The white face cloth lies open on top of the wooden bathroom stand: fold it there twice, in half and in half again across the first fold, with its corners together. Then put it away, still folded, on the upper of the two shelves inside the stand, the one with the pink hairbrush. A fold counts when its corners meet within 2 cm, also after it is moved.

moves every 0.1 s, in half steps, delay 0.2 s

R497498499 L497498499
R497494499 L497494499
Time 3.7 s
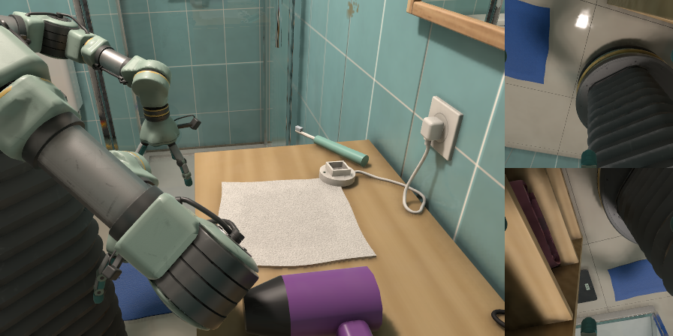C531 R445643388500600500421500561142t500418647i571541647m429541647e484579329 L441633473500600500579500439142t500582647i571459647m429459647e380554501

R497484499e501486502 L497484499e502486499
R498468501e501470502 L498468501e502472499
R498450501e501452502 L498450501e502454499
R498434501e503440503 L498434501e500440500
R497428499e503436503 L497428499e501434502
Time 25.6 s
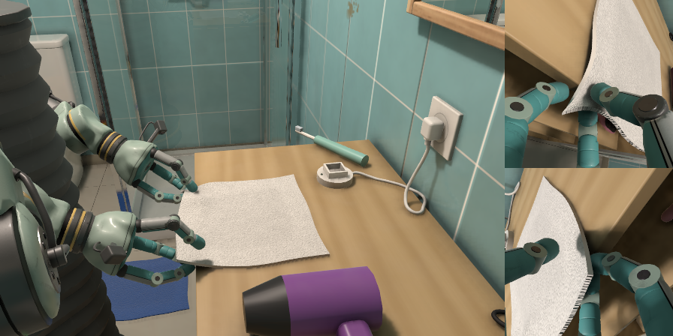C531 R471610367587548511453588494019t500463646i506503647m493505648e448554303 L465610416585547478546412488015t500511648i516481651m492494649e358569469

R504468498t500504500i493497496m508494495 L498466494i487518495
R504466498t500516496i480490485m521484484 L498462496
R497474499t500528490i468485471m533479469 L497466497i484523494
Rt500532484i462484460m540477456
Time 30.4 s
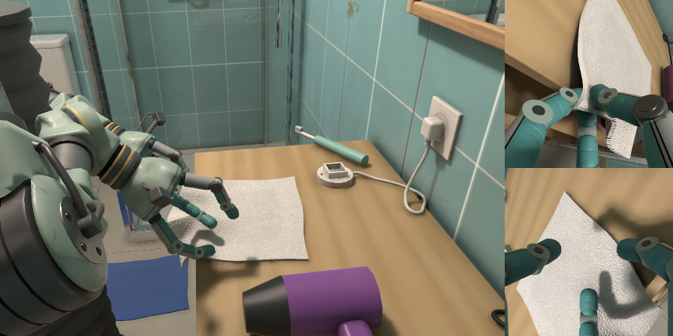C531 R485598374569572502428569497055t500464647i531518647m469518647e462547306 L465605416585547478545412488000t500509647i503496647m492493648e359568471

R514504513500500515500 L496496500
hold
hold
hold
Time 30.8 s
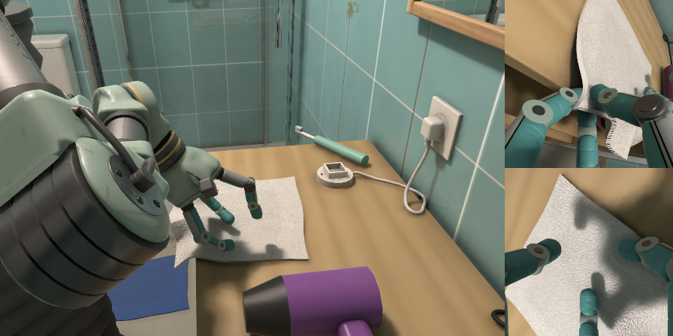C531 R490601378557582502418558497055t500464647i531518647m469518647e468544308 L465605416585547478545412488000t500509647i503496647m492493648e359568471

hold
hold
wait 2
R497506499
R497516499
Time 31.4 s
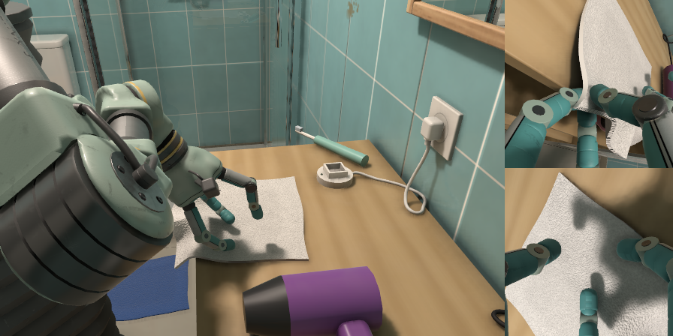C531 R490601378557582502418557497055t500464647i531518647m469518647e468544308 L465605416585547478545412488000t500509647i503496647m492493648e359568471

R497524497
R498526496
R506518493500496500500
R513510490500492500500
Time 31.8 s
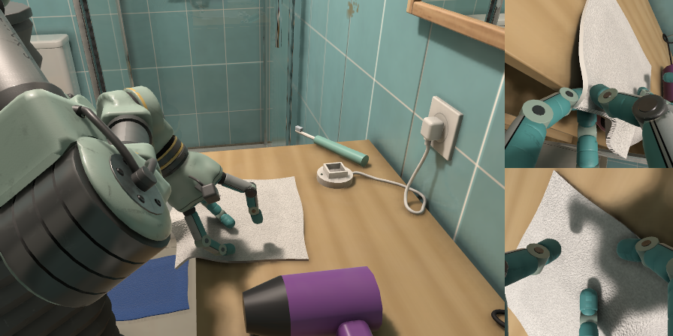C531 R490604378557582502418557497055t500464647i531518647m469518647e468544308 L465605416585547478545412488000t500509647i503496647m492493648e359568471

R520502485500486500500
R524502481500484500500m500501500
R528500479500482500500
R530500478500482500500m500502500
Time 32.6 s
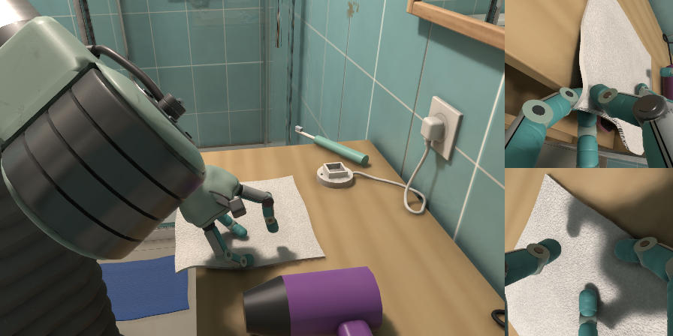C531 R498605373556582512419557484055t500464647i530517646m468517646e477528304 L465605416585547478545412488000t500509647i503496647m492493648e359568471

Ri503503501
R499500498499498498500m502502501
R499500498
hold
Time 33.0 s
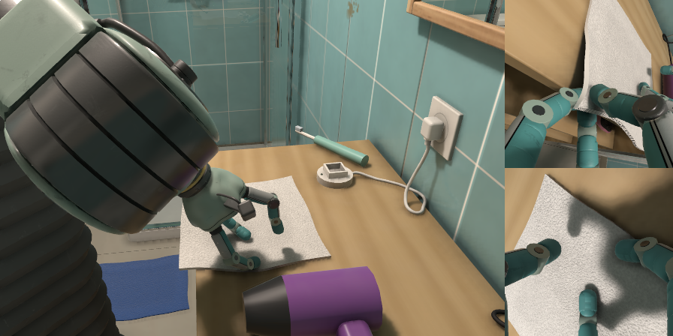C531 R498605373556582513420557483055t500464647i530517646m468518646e478525304 L465605416585547478545412488000t500509647i503496647m492493648e359568471

Ri503503501m502502500
R498498496
R498490496
R491478495i504503501m502502500
R473468492502500488500
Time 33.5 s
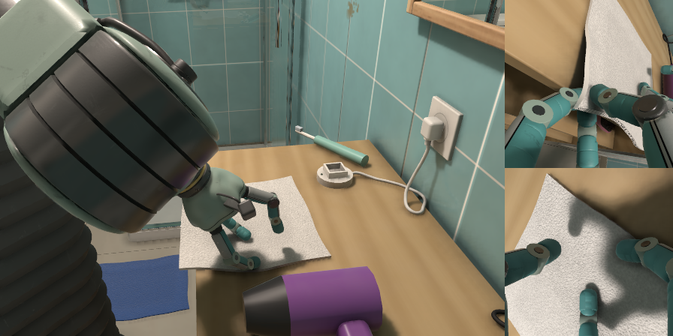C531 R499605373556582513420557482056t500464647i531518647m469518647e478525304 L465605416585547478545412488000t500509647i503496647m492493648e359568471

R445464489504498479500i502501500m501500500
R413470481508496464500i499499500m499499500
R392476477511496454500i498498499
R379486472512496451500m499499500
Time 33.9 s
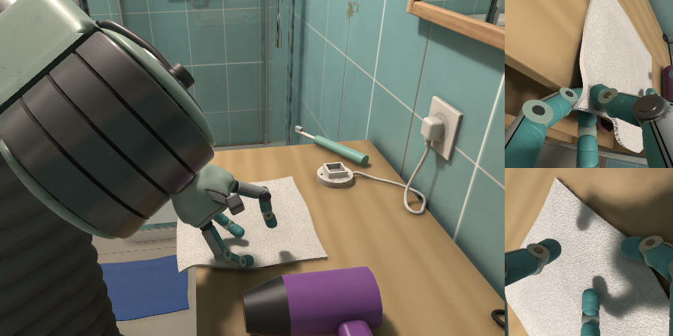C531 R493601371562577515425564482058t500464647i534520647m470519647e475527301 L465605416585547478545412488000t500509647i503496647m492493648e359568471

R375494473511498456500i498499500
R376508475509500466500i499499500
R386522479508500477500
R411540486504500485500e419548498
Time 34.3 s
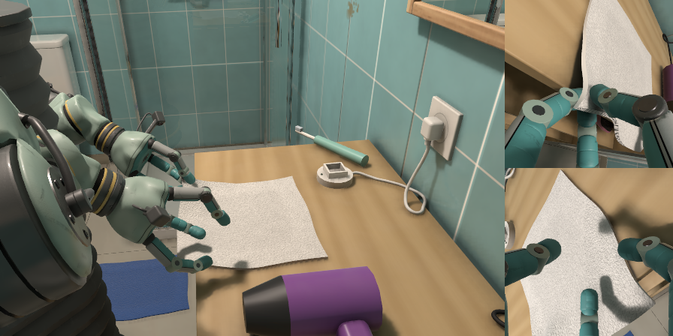C531 R475599367578559519443580485056t500464647i531518647m469518647e454541295 L465605416586547478545412488000t500509647i503496647m492493648e359568471

R437556490e447540508
R463560494502500495500e469532514
R479554496501500497500
R488536498
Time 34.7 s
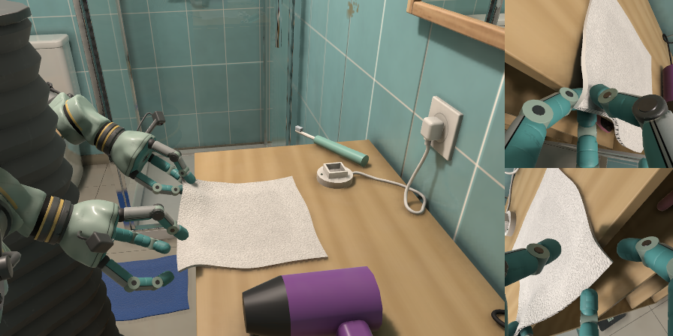C531 R464607365582554520448584487056t500464647i531518647m469518647e443548295 L465605416585547478545412488000t500509647i503496647m492493648e359568471

hold
hold
hold
hold
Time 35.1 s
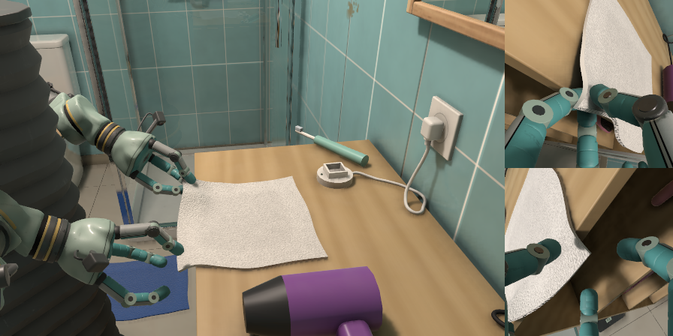C531 R463611365582553521449585487056t500464647i531518647m469518647e441550296 L465605416585547478545412488000t500509647i503496647m492493648e359568471

R502506506499500503500
R508514514
R515518520500498500500
R522516521501498497500
R529510518502498490500
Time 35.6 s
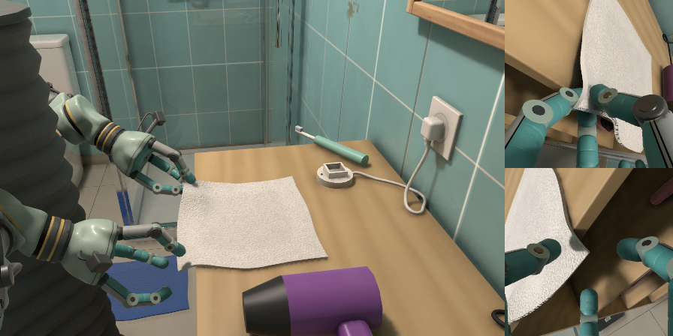C531 R464613367582554520448584487056t500464647i531518647m469518647e442551298 L465605416585547478545412488000t500509647i503496647m492493648e359568471

R532504514504498485500t500504500i496498500m504497500
R526498510t500505500m505497500
R516492506502500490500t500505500i496498500
R505488502t500505500i496497500m505497500
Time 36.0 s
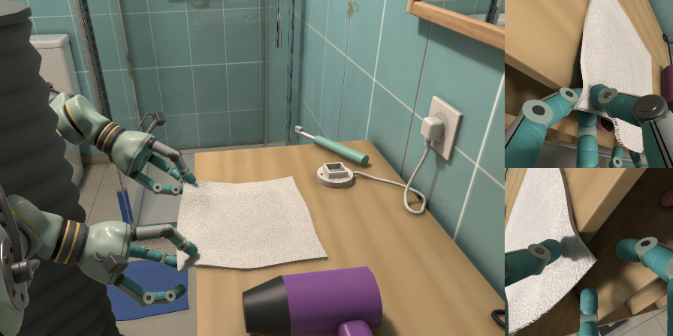C531 R469615369584549522453587488050t500467647i529517647m472516647e444553300 L465605416585547478545412488000t500509647i503496647m492493648e359568471

R503488501t500505500i496497500m505497500
R500488500t500505500i496497500m505497500
R500488500t500505500i495498500m505497500
R500486500t500505500i495498500m505497500
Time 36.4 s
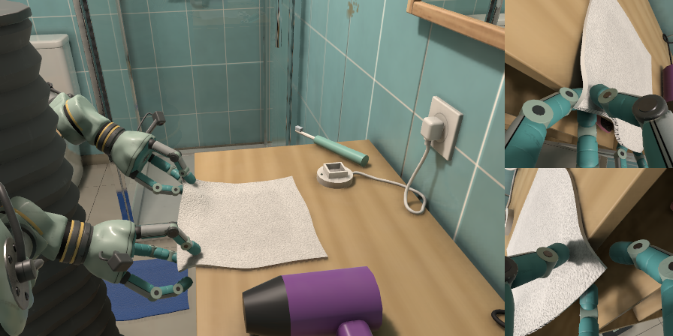C531 R470613370585547522455588488036t500474647i524513647m478513647e444553300 L465605416585547478545412488000t500509647i503496647m492493648e359568471

R500486500t500505500i495498500m505497500
R500486500t500505500i496497500m505497500
R500488500t500505500i496497500m505497500
R500488500t500505500i495497500m505497500
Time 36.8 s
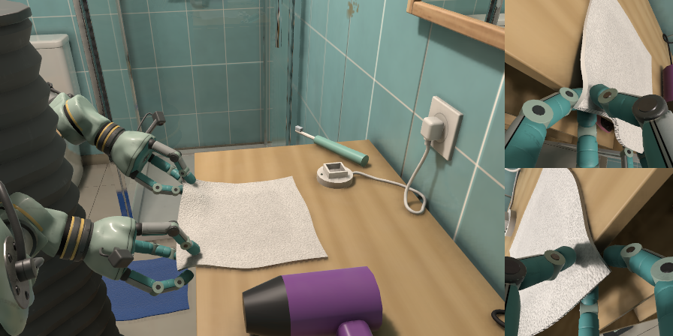C531 R470612370585547522454588488025t500480647i519511647m483510647e444552300 L465605416585547478545412488000t500509647i503496647m492493648e359568471

R500488500t500505500i495497500m505497500
R500490500t500505500i495497500m505497500
Rt500505500i495497500m505497500
Rt500505500i495497500m506497500
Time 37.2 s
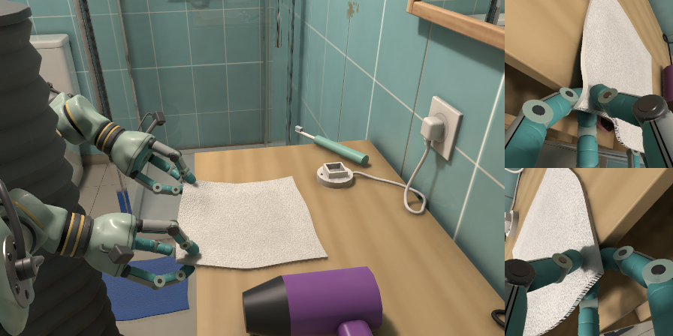C531 R471610370585547522455588488012t500486647i513508647m489507647e445552299 L465605416585547478545412488000t500509647i503496647m492493648e359568471

Rt500505500i495497500m506497499
Rt500506499i494496499m507496498
Ri494496499m504497498
Rt500503499i493495499
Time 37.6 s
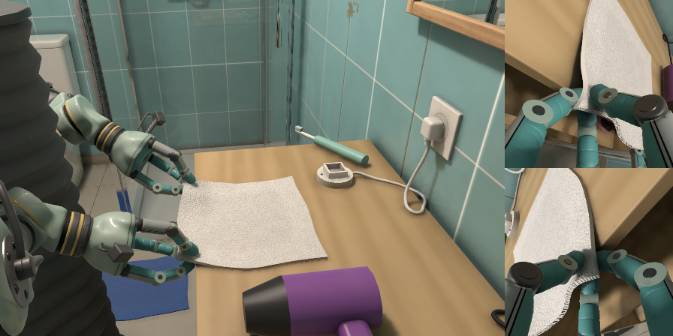C531 R470610370585547522455588488006t500489648i510507648m491506649e445552299 L465605416585547478545412488000t500509647i503496647m492493648e359568471

Ri493495498
Rt500503498i492494498
R500496500t500511495i488491493m513492493
R501488502t500524486i474483478m528483479
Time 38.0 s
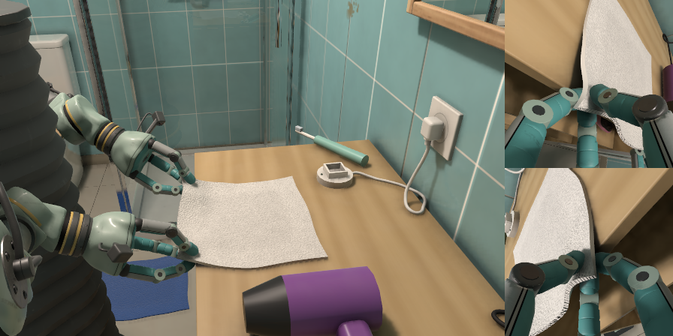C531 R470610370585547522454588488005t500488648i506506649m491506649e445552299 L465605416585547478545412488000t500509647i503496647m492493648e359568471

R500478500t500534475i464476460m539477461
R500470500t500536472i462475455m541475455
R497468499i464475457m540475456
Rt500531478i469477466m535477465
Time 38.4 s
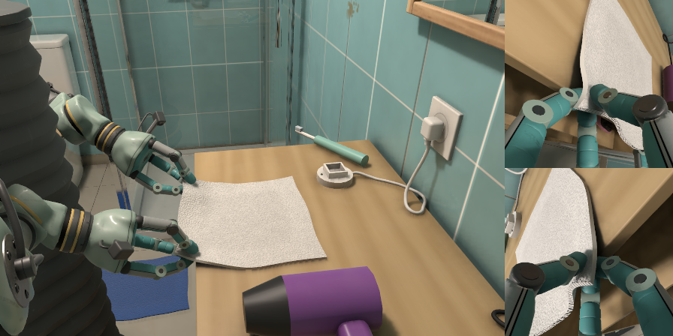C531 R471608370585547522455588488001t500491647i502507647m493506648e445551299 L465605416585547478545412488000t500509647i503496647m492493648e359568471

R497484499t500526484i474480475m530481474
R497492499t500520489i481483483m523484482
Rt500519489i481484484m523485483
hold
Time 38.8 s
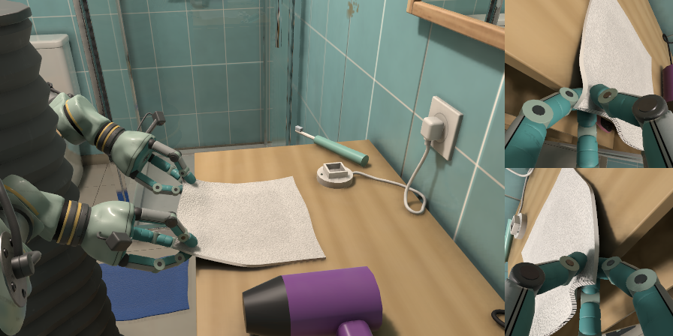C531 R471605370585547522454588488001t500490648i503507647m493506648e445550298 L465605416585547478545412488000t500509647i503496647m492493648e359568471

Rt500520489
R497496499501498502500
R504494498498490510500 L500496500
R509492496494480520500 L504494500501498502500
R517486495486468534500 L508490499502498504500
R523484492482460545500 L511488500502496506500
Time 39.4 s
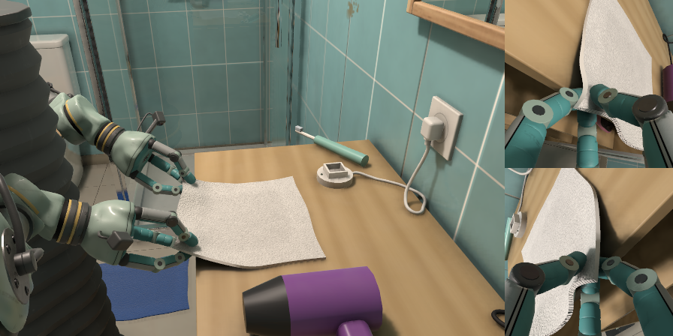C531 R471605370583550525452586486002t500490648i503507647m493506648e449547297 L465605416585547478545412488000t500509647i503496647m492493648e360568471

R528482494476464554500 L513486499503494507500
R528482494471470558500 L511484500501494508500
R525480498467480560500 L511482500501492508500
R522478499465484561500t500523486i477481479m527482478 L507482501501492508500
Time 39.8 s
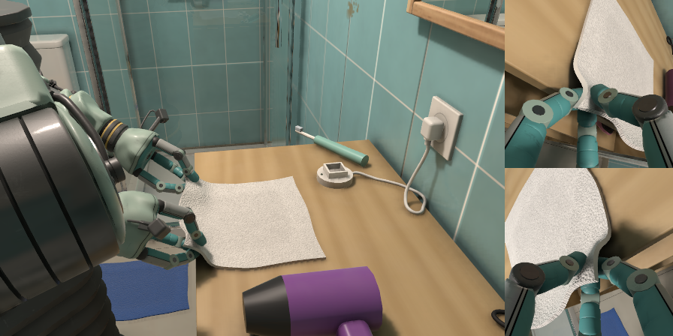C531 R475604369561572532436569466002t500490648i503507647m493506648e471527298 L467604416584550481549414488000t500509647i503496647m492493648e363566471

R519474498463492562500t500526484i474479475m531480474 L506480499502490510500
R517470499463500562500t500529481i470477470m534478468 L506476498502490510500
R513464499463508562500t500531478i468476465m537477463 L506470498503490512500
R510460502465514561500t500530479i468476466m536477465 L504468498503490512500
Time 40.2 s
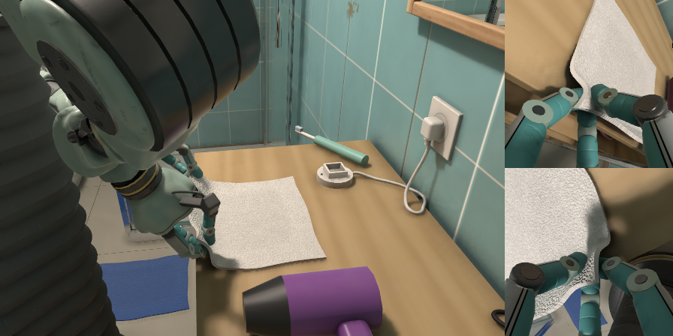C531 R478602368532593519421538451001t500491647i502507647m493506648e487507307 L469601416582555485554416490000t500509647i503496647m492493648e366566470

R505452502469520559500t500525484i474479475m530480473 L499456498502488514500
R499440503474526557500t500519489i481483483m524484482 L493446499503486516500
R490416502480538550500t500522488i478481480m527482479 L486422497502482521500e536494473
R483390501485548541500t500520488i479482481m525483480 L480398498502478525500e546494460
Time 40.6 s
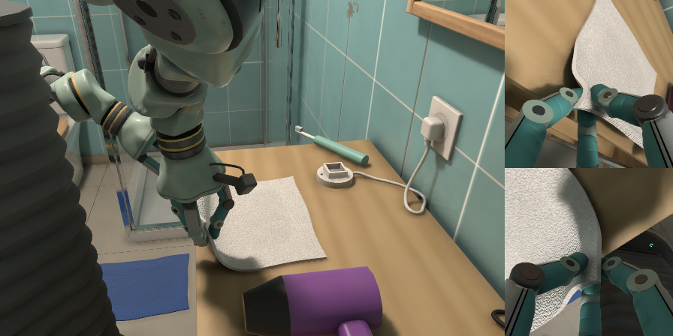C531 R479596368503600501411503455002t500491647i503507647m493506649e491499310 L469596416579561490560421492000t500509647i503496647m492493648e370564468

R477372497488550533500t500524486i475480478m529481476 L472376497501482528500e556488454
R473364494491546530500t500527482i472478472m532479470 L470364496501488528500
R471368493494534527500t500530480i469476468m535477466 L468364496502494525500t500480489i480514483m524516482
R469374494495524524500t500532476i466475462m538475460e470368506 L469370498503498523500t500477486i476517478m528518477
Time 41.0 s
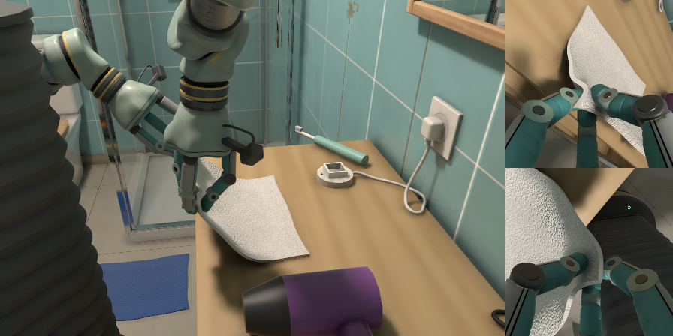C531 R477578368483598496404482478002t500491647i503507647m493507649e492481313 L466580415570571498571430499000t500509647i503496647m492494648e377563462

R467384495496514521500t500534474i464473457m540474456e464388503 L469378498504500520500t500473482i472519473m532520472e576448478
R465394495497508519500 L468388496503500518500t500471479i469520468m535522467e581424511
R467424495498504516500 L471418497502500514500t500468477i467522464m537523463e568420532
R470458496498502512500 L473454499503500512500t500466474i464523459m540525458e545434539
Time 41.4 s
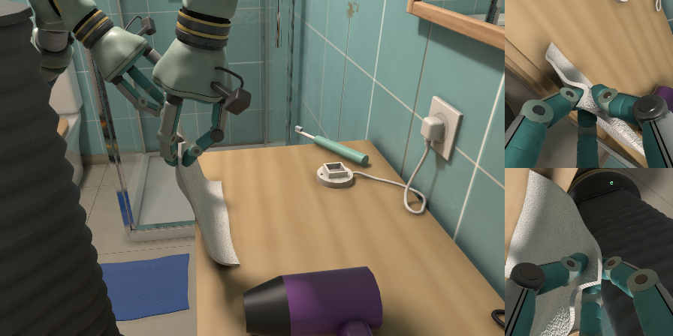C531 R472560368471596497405471489001t500492647i503507647m493507648e487461314 L461561415562579498579438499000t500509647i502496646m493494648e388556458

R476500495 L476498500e517462534
R482532495 L482530499e496486530
R501546497500500496500 L501546502500500500500e485506520
R520544500501500487500 L525546507500500496500e482516508
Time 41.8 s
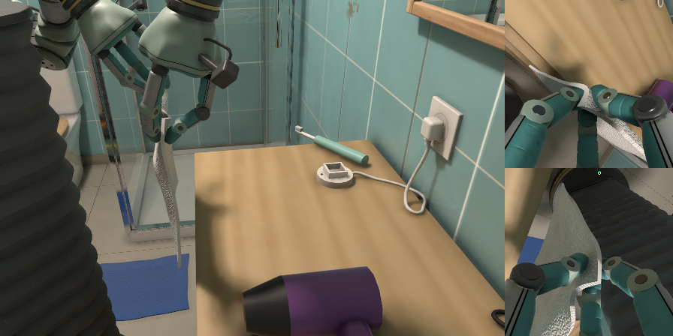C531 R469558367467594497406466490001t500492647i503507647m493507648e485458313 L458558414558582499581442498000t500509647i502497646m493494648e393548464

R546530506502500475500 L552536510500500491500e489514496
R567516508503500466500 L573522512500500489500e500504491
R580510509503500462500 L587516515501502487500
R587510510504500459500 L592516517500504485500
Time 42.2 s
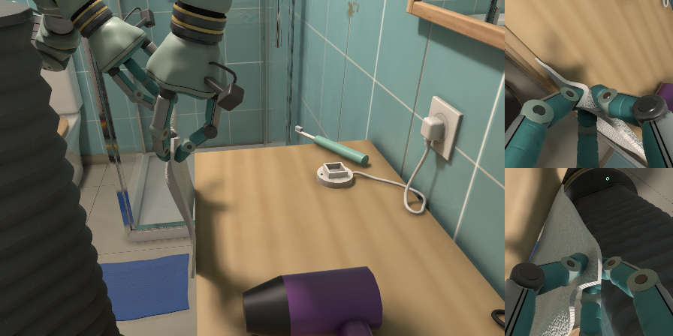C531 R474563368475597498404475489001t500492647i503507647m493507648e487463314 L464563415560580499580440498000t500509647i502497646m493494648e391550465

R587518510505500461500 L595524518501510482500
R587526510504500463500 L595532518501516482500
R587534510504500463500 L594540520500522480500
R585540509505500465500 L589544520499524478500
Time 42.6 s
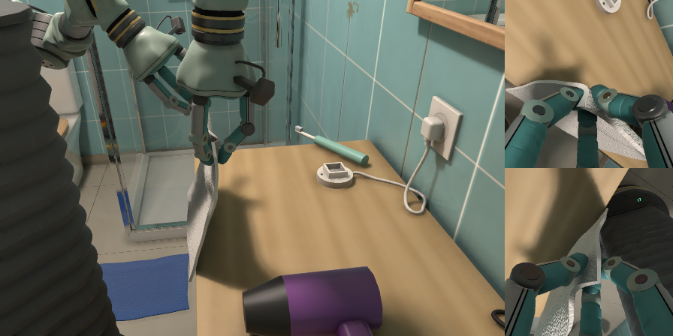C531 R488566370495600500401495489001t500492647i503507647m493507648e488465313 L479567417566575496575434496000t500509647i502497646m493494647e393548465

R580544509504500463500 L584550523498526475500
R573548508505500465500 L577552521496526471500
R562544508504500468500 L567550519495524469500
R553538506503500471500 L555542517496520471500
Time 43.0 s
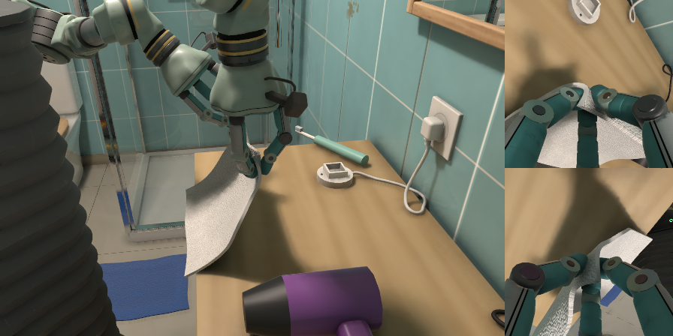C531 R502572371513599502401513489001t500492647i503507647m493507648e490474313 L493574419572568486567426488000t500508647i502497646m493494647e393547467

R537526504 L536530513498514479500
Le496508495
R506504499499500494500 L505506507
hold
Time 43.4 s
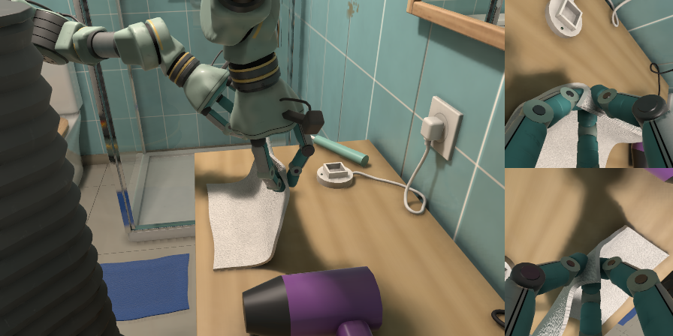C531 R509578372524597503404524489001t500491647i503507647m493507648e491482312 L500580421578559478556419484000t500508647i502497646m493494647e392547467

hold
L497498503501500497500
hold
hold
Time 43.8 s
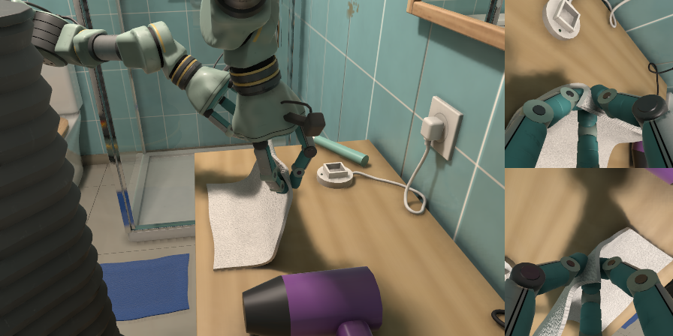C531 R509578373525597503404526489001t500491647i503507647m493507648e491482312 L501580421579558477555418484000t500508647i502497646m493494647e392548467

R487508495501500497500 L484510503
R473520494500500496500 L470522502
R456538493501500493500 L454538498500498500500
R443550494500498489500 L443548499
R436558493500498489500 L436556497
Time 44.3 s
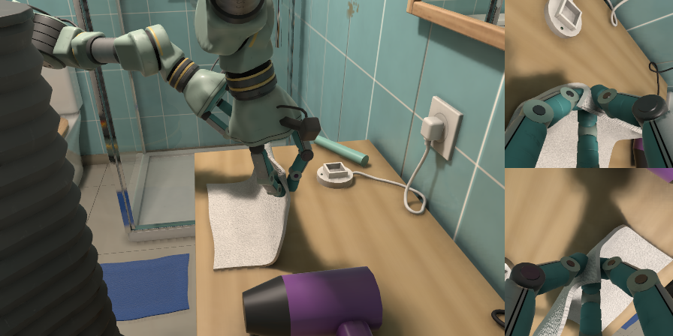C531 R507581372527596503404527489001t500491647i503507647m493507648e492485312 L498582421579557477555418484000t500508647i502497646m493494647e389551467

R433560492501498487500 L434558498502496499500
R440558491502498484500 L439556496501494497500
R447554493502496480500 L446552495501492497500
R456548493504492474500 L455548498501490497500
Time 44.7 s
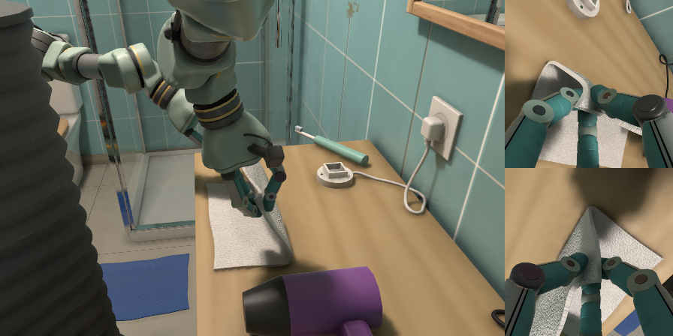C531 R498590371533594504406533488001t500491647i503507647m493507648e491497311 L489591420579557479556418486000t500508647i502497646m493494647e381558467

R460542493504490470500 L462542497501488497500
R465538494505490467500 L467538499502486499500
R467536495506490465500 L469538498502484499500e461542456
R469536494506488465500 L471536499501484497500e461540451
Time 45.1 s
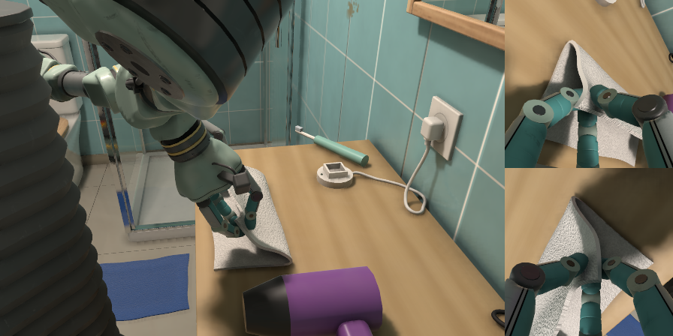C531 R492597371545589508412546485001t500491647i503507647m493506648e488511309 L483598419581557483556418489000t500508647i502497646m493494647e374565463

R471536493507488466500 L473536499501484497500
R473532494506490469500 L475532498501486497500
R476526495506492473500 L478528499501488497500
R483518496
